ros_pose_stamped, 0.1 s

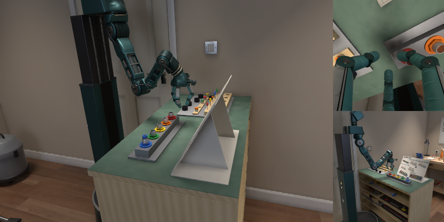R 483 -95 972, 0 0 -100, -81 -58 0, 39, tips 0 -29 153, 24 14 152, -24 14 152. Base. Camera 905 -1141 1332, -41 85 -33, 91 42 -7
pose: {position: {x: 0.4826, y: -0.0949, z: 0.9716}, orientation: {x: 0.890, y: -0.456, z: 0.001, w: 0.001}}
gripper: {position: 0.0393}
thumb: {thumb_x: 0.0000, thumb_y: -0.0286, thumb_z: 0.1526}
index: {index_x: 0.0241, index_y: 0.0139, index_z: 0.1522}
middle: {middle_x: -0.0239, middle_y: 0.0138, middle_z: 0.1520}
base: {forward: 0.0000, left: 0.0000, turn_left: 0.000}

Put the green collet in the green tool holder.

pose: {position: {x: 0.4865, y: -0.0420, z: 0.9676}, orientation: {x: 0.894, y: -0.448, z: 0.001, w: 0.001}}
index: {index_x: 0.0244, index_y: 0.0135, index_z: 0.1521}
middle: {middle_x: -0.0239, middle_y: 0.0140, middle_z: 0.1519}
